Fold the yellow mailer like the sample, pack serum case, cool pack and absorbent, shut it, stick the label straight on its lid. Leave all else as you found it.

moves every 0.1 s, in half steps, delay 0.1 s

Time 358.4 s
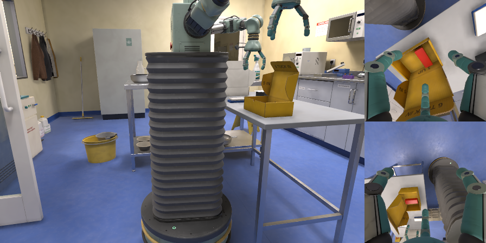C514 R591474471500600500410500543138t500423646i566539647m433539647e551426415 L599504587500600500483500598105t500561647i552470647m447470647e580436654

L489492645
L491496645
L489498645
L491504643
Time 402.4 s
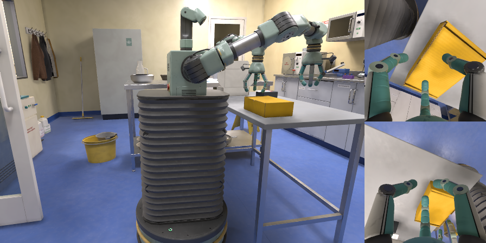C514 R653524529504600500400504497039t500472646i524514647m476514647e591464487 L597535567497600500529501596079t500548647i541476647m459476647e570466631

B448483543
B459487535
B474492522
hold
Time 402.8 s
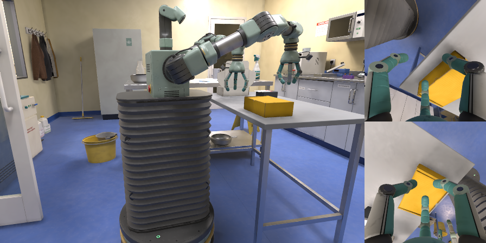C514 R632522538505600501401505485039t500472646i524514647m476514647e578465490 L572534569499600500517501599079t500548647i541476647m459476647e540466630

hold
hold
hold
hold
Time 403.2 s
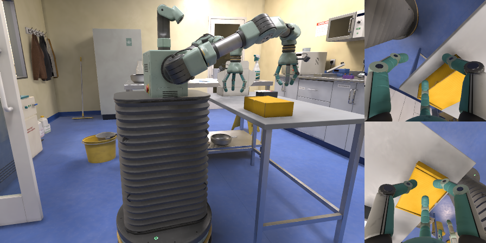C514 R632525540504600501401504484039t500472646i524514647m476514647e576466491 L571535570498600499515501599079t500548647i541476647m459476647e536466630

hold
L496496499
hold
hold
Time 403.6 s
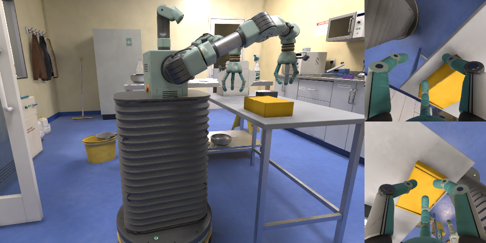C514 R630523539505600501401505484039t500472646i524514647m476514647e576465490 L570534569498600500516501599079t500548647i541476647m459476647e536466630

hold
hold
hold
hold
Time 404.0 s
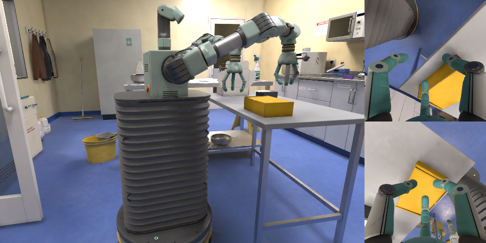C514 R631524539504600501401504484039t500472646i524514647m476514647e576465490 L570535570498600499515501599079t500548647i541476647m459476647e536466630

L515502530507512493500t500498500i498501500m501501500
L531506562516522486500t500490500i491505500m509505500
L548510592523532478500t500488500i489506500m510506500
L552510604525536474500t500488500i489506500m511506500
